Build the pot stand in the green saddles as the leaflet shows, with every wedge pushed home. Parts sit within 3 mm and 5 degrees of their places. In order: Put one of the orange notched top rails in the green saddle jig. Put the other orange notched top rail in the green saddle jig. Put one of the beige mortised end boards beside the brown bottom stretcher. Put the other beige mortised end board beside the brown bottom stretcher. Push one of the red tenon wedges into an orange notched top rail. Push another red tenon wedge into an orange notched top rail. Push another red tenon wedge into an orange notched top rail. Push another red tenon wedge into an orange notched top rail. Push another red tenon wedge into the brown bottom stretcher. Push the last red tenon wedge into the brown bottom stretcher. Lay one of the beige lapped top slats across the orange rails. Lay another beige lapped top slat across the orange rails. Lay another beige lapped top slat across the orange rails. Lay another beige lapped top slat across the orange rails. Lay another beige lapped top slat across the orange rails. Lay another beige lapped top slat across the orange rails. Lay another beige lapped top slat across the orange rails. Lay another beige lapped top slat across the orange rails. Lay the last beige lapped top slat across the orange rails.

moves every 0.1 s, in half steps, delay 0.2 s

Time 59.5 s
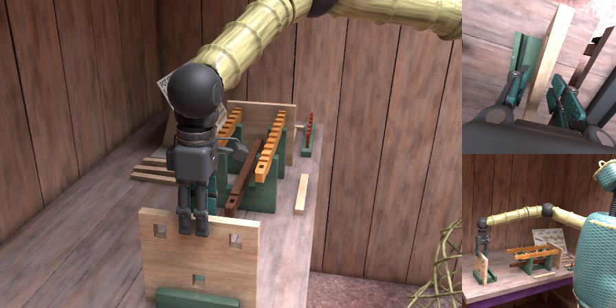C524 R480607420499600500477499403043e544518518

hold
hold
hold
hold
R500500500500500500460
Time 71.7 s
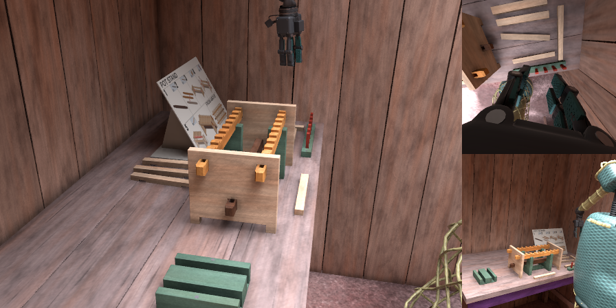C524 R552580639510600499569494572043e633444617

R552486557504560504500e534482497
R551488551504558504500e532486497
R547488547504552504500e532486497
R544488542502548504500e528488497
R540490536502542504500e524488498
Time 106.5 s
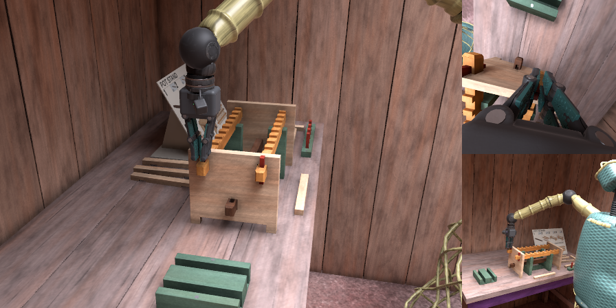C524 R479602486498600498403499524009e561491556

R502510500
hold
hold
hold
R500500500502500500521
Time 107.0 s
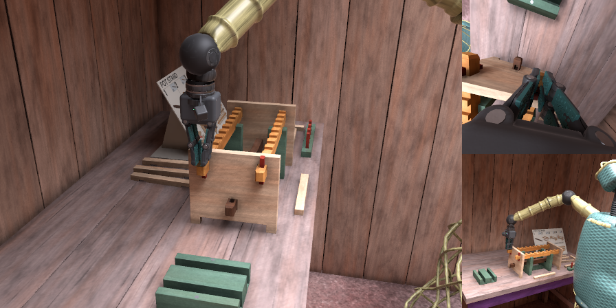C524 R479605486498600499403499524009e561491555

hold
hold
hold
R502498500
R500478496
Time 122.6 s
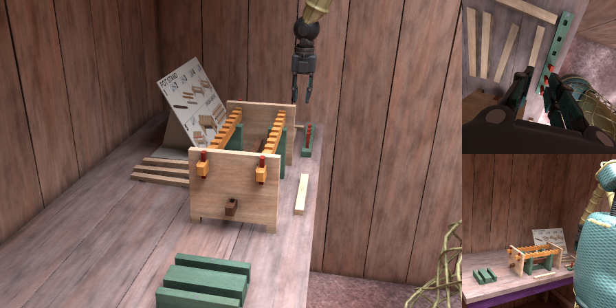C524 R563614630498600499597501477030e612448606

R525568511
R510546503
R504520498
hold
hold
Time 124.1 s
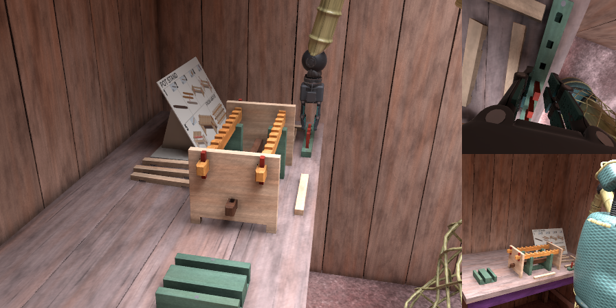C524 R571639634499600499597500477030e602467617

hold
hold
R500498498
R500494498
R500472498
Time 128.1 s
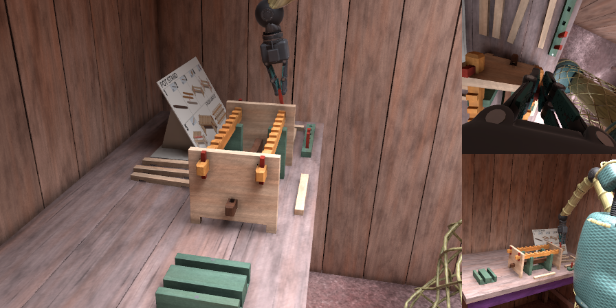C524 R538595594515599495596484477009e600443576

R510500497504500516500
R510500497504500516500
R510502497503500514500
hold
R502502498500500504500
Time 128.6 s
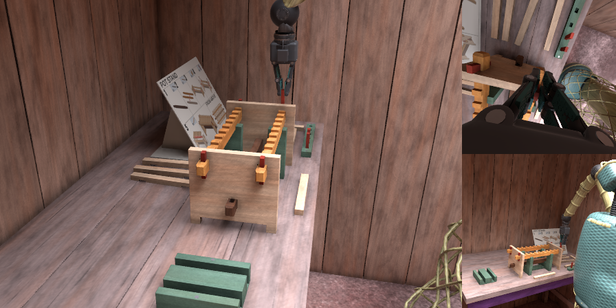C524 R540596594501600499597499476009e604439575

R502506500
R502510500502500500500
R502510500
R500510498
R500510498
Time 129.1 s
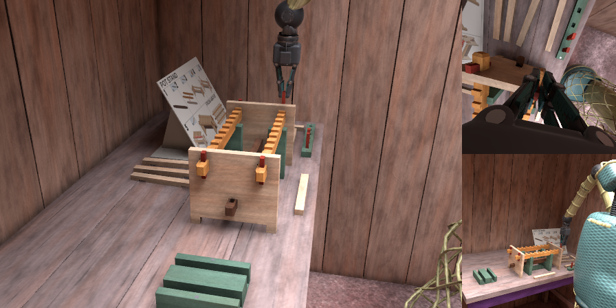C524 R541598594499600500597501476009e604439574

R500512500502500500500
R500512500
R500510498
R500510498e495506509
R502510500
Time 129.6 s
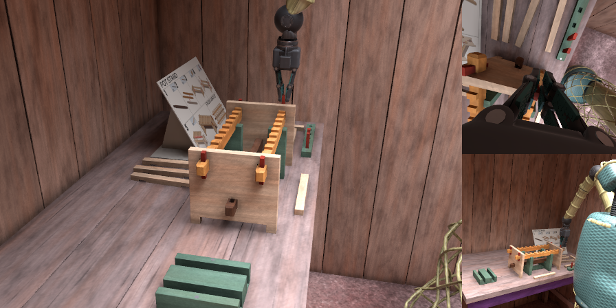C524 R541601593499600501597501476009e602441574

R502512500
R500512498498500500500
R500510498
R500510500498500500500
R500512500
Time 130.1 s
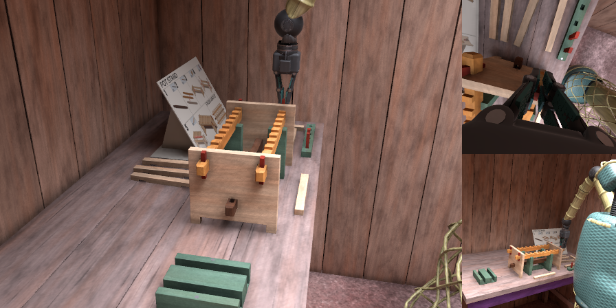C524 R541604593499600500597501476009e600443576

R500512498
hold
hold
hold
R500500500498500500521
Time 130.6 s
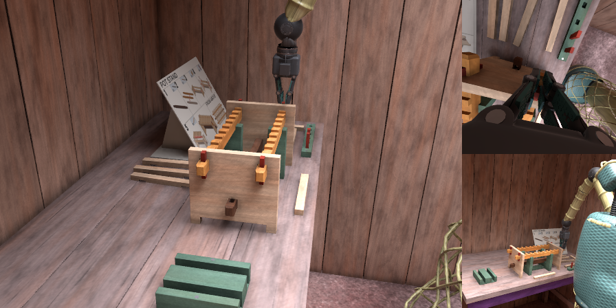C524 R541606593499600500597501476009e599444577

hold
hold
hold
R502494500
R502472502
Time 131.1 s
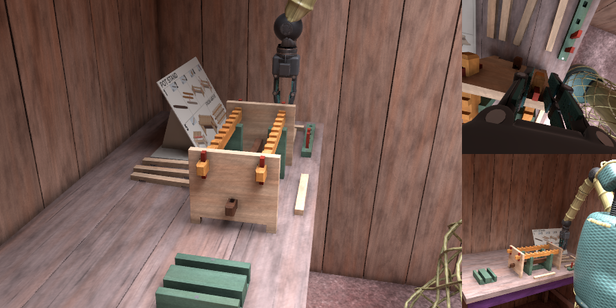C524 R541606593499600499597501477030e599444578

R503450508
R512446515498500500500
R522462522494500501500
R536498539488500503500
R548534553484500504500
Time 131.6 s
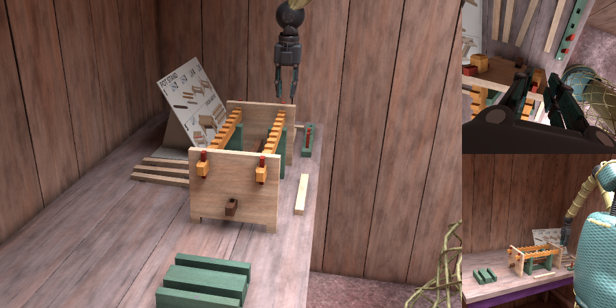C524 R543596596498600498597501476030e605439578

R554560559484500504500e535542627
R554572559484500504500
R554578555484500504500
R552580553484500504500
R549582551486500503500
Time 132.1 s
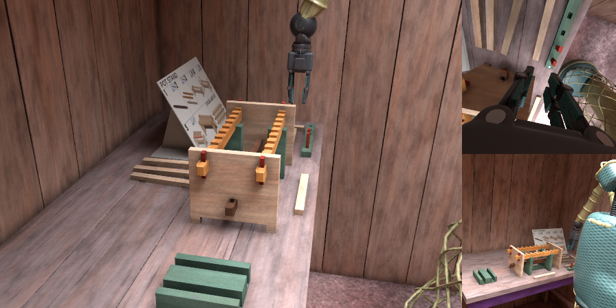C524 R555609610495599484597501476030e616446606

R549582549486500503500
R538566540488500503500
R529548529492500503500
R515524513
hold
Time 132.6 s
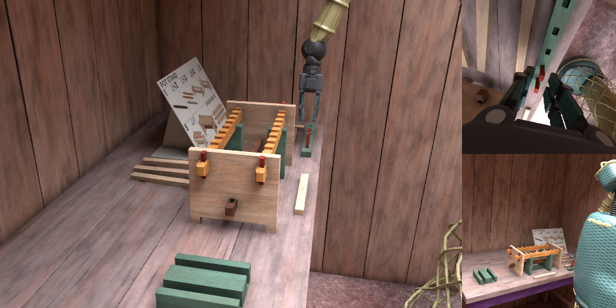C524 R568630624492595471597501477030e627468638

hold
R500498498500500500500
hold
R500502500
R500516500
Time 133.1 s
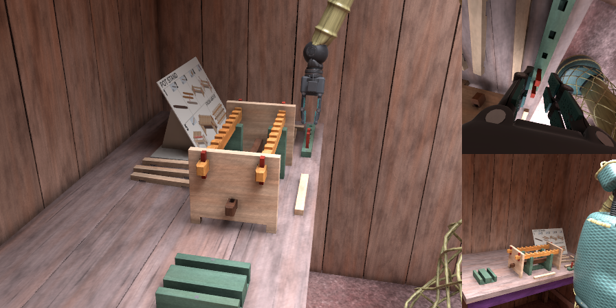C524 R569631624492595470597501477030e627469639

R500530498
R500536498e487530513
R500532500e491528513
R502518500e497516508
hold
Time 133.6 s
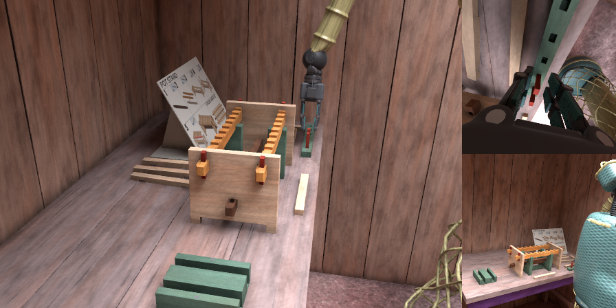C524 R568638624492595471597501477030e625474641

hold
R500498498
R500500498500500500470
hold
hold
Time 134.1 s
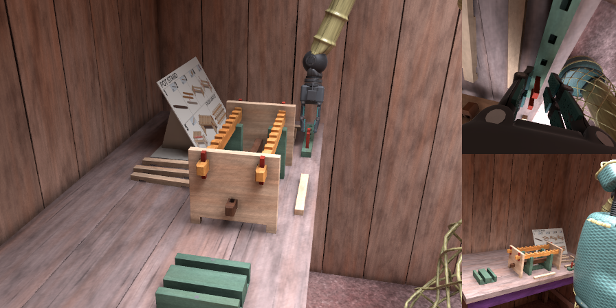C524 R569639624492595470597501477027e624476642

hold
R500494500
R500472500
R496444498
R487418491500500498500
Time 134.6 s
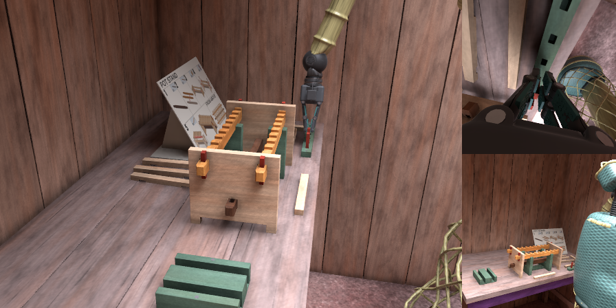C524 R568637624492595470597501477009e625474641

R472404485500500496500
R458404478499500494500e503438451
R447410473499500492500e495448450
R441416472499500492500
R436420468497500492500
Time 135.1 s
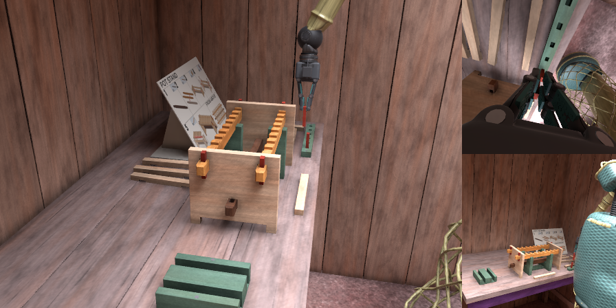C524 R560613620495595470597498476009e628458629

R430422465497500492500
R428428463497500492500
R424438462497500490500
R420448460497500490500e454500460
R420472460497500490500
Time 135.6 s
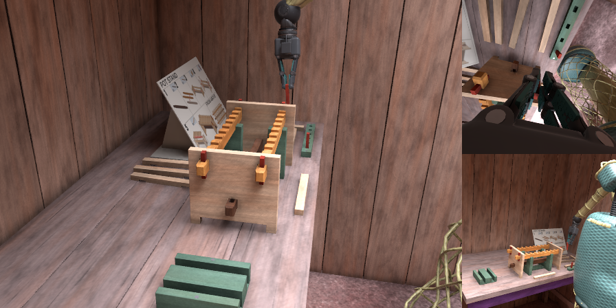C524 R542593611503595469597489477009e620450615

R430504465497500492500
R441542470497500494500
R456572478498500496500
R470594485
R483600494498502500500
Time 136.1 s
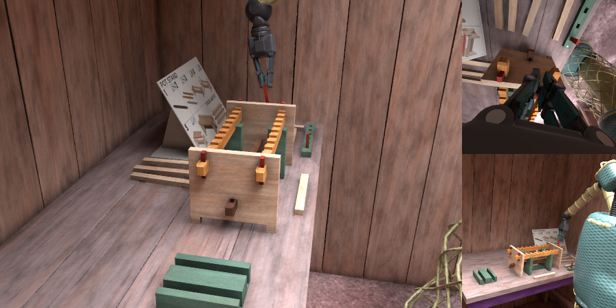C524 R525595602510594467596482477009e606455608

R494586497e464556518
R500564500e478542516
R502532500e491520509
R502510498
hold
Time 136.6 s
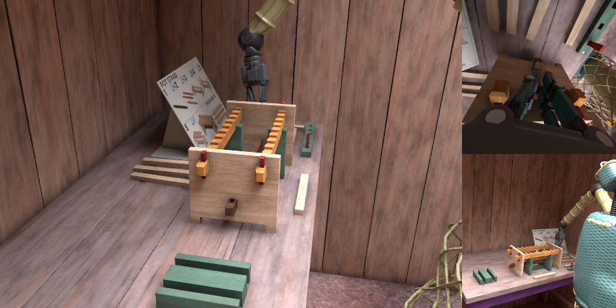C524 R522617601511593465595481477009e593472611

hold
hold
R500504496
R499506492
R499506490502500500500
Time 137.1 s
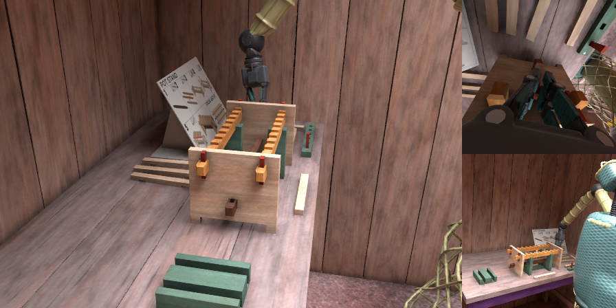C524 R522617601510593466595481477009e593472611

R499506492
R500508496
R500508498
R500508498
R498506498
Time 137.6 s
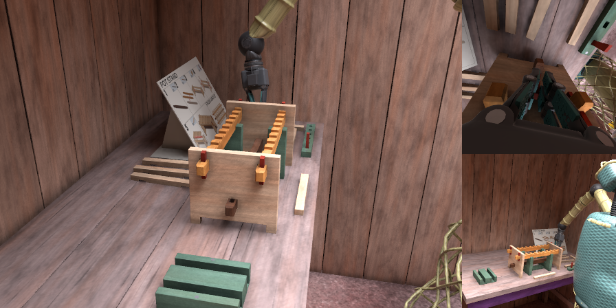C524 R521619599510594467595481477009e591473609

R494502501
R496500500501500506500
R502502498503500512500
R510500497504500516500
R510500497504500518500
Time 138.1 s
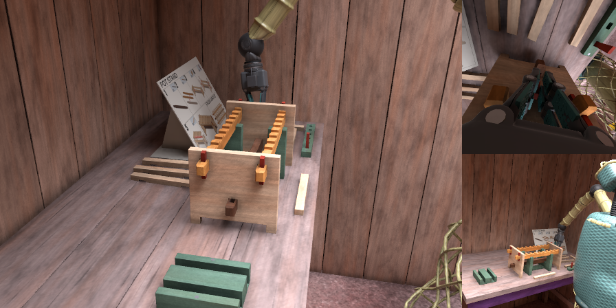C524 R521620600509594467596483477009e591473610

R510500497504500518500
R510500495504500516500
R510500497503500514500
R506500497
R504504498
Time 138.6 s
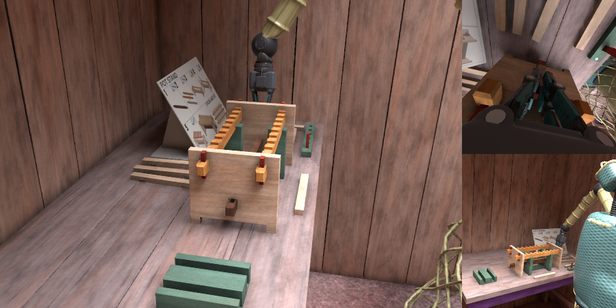C524 R523620599494595471597499476009e597469613

R500508498
R500510498
R500510498502500500500
R502510498
R502510498
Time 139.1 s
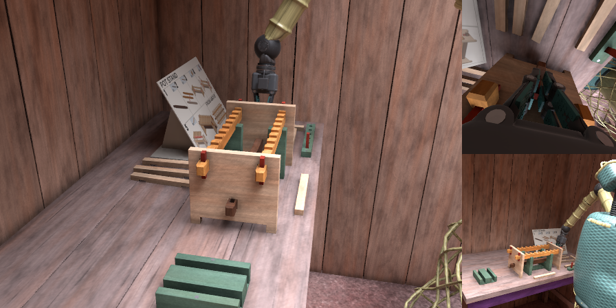C524 R524622599492595471597501476009e598469614

R500510500
R500512498
R500512498502500500500
R500510498
R500510498
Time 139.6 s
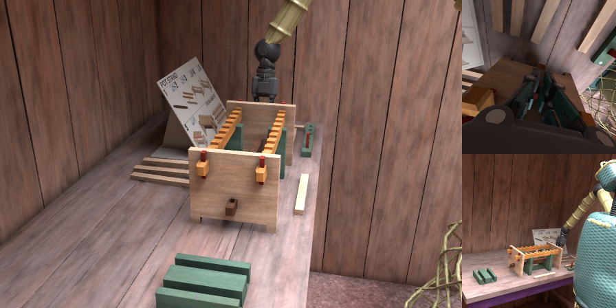C524 R524626599492596472597501476009e596471613

R500512498498500500500
R500512498
R500512498
R500510498498500500500
R502510498
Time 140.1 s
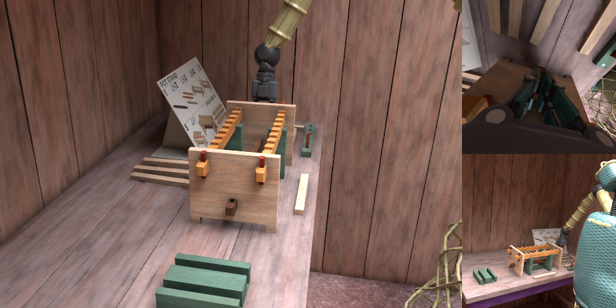C524 R524629599492596472597501476009e594473614

R502510498
hold
R500502498
hold
hold
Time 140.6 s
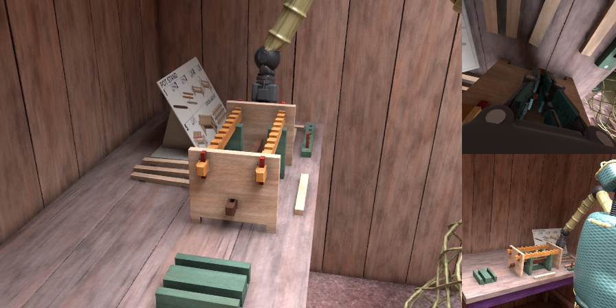C524 R524631599492595471597501476009e594475615

R500500498500500500521
hold
hold
hold
R502494502
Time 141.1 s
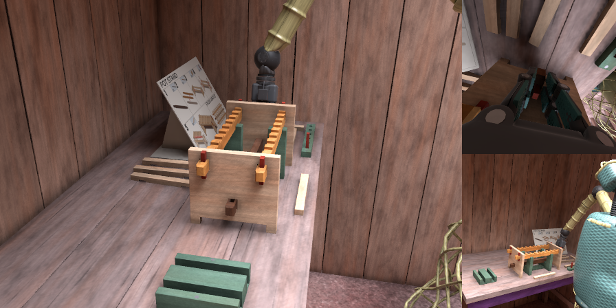C524 R524631598492595471597501476029e594475615

R503476512
R504452518e529470507
R503428512e538454500
R504412504e541442488
R510402501e549432483
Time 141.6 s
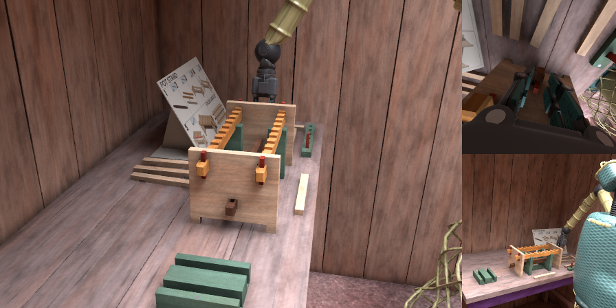C524 R525622601492595471597501476030e599469616

R521402504e555432484
R533416509e559440492
R546440513
R560480516
R570516519
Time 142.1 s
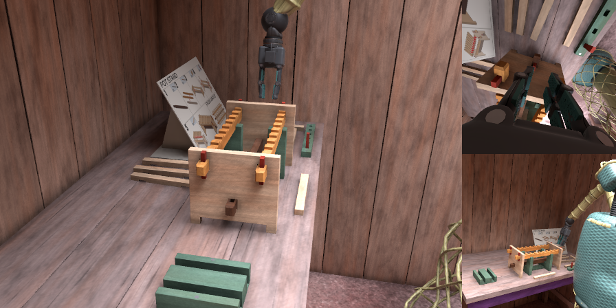C524 R530600603491595471597502476030e611455613

R574548521
R575566523
R572578521
R568582519e505542550
R564582518
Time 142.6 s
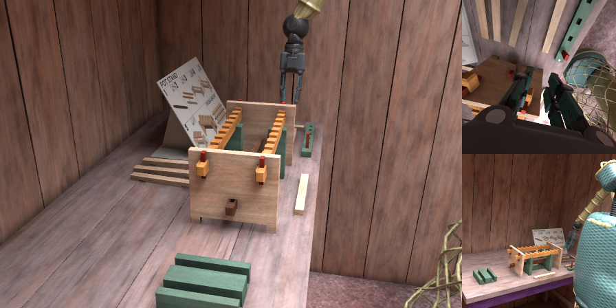C524 R551612609492595471597501476030e621456622

R560578516500500500500
R547562511
R535544508
R519522504
R506504499
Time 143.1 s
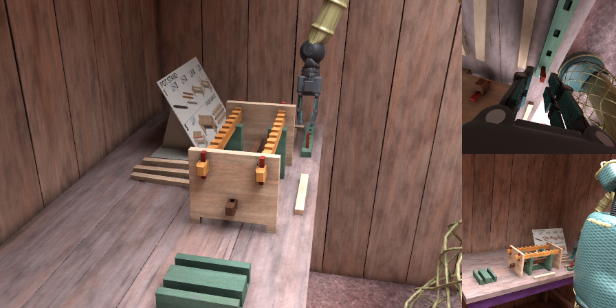C524 R565630613492595471597501476030e621467633

hold
hold
R500516498
R500532498
R500538500
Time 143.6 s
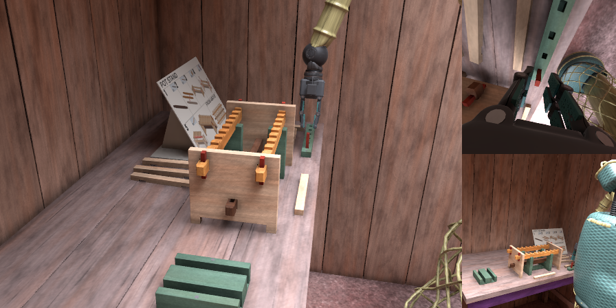C524 R566632613492595471597501476030e620468634

R500532500
R502518500
hold
R500498498
hold
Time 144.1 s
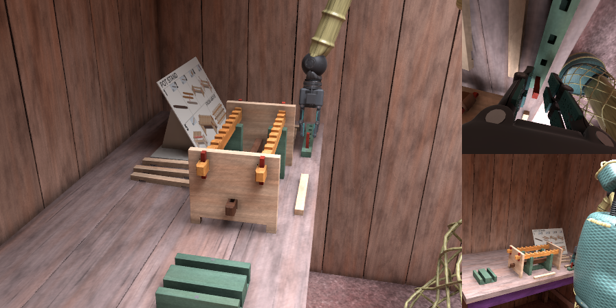C524 R566639613492595471597501476030e617473636

hold
hold
R500500500500500500470
hold
hold
hold
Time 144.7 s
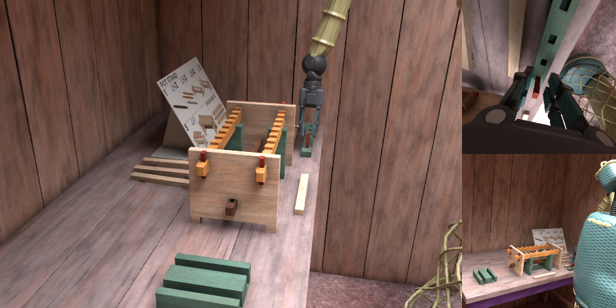C524 R566639613492595471597501476018e617474636

hold
hold
R500484498
R500456498
R500426496500498500500
R497402490500496500500e543430469
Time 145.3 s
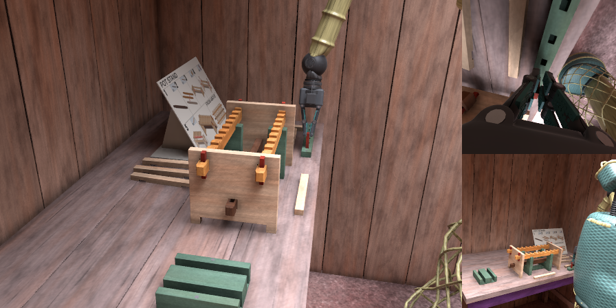C524 R566637613492595471597501476009e619470635

R492394483500490498500e545426463
R487394475500484498500
R480398466500478500500
R475404456500470500500
R473414449500466500500
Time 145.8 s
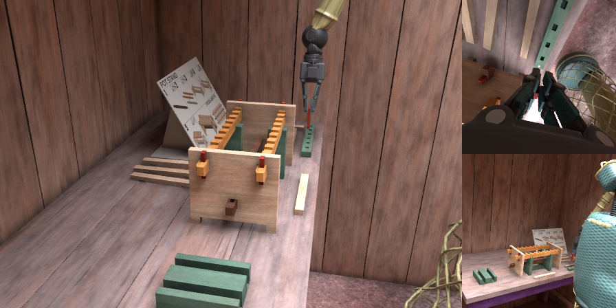C524 R564611609494595470599502485009e630451624

R468426445500464502500e511472473
R468438443498462502500
R470448445498462500500
R468456445498462502500
R468462441498462502500
